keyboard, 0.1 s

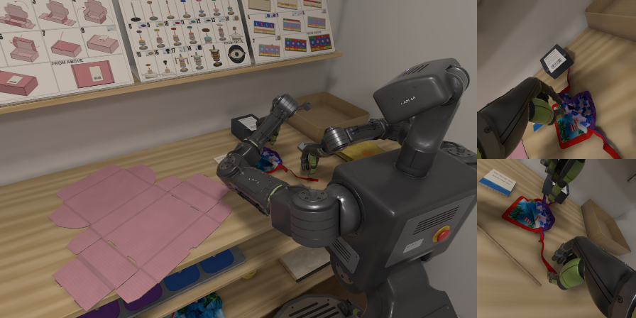R 274 662 892, -1 100 0, -21 -1 98, 26, tips 15 26 124, 21 67 126, 4 67 126, -13 68 122, -28 70 109. L 137 606 1010, 0 100 1, 44 0 -90, 0, tips 20 -36 125, 21 -59 126, 5 -38 67, -10 -38 58, -21 -38 55. Base. Camera 1466, 1 57 82, 100 -2 0

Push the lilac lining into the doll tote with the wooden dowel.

R> a9 f3 s9 e4
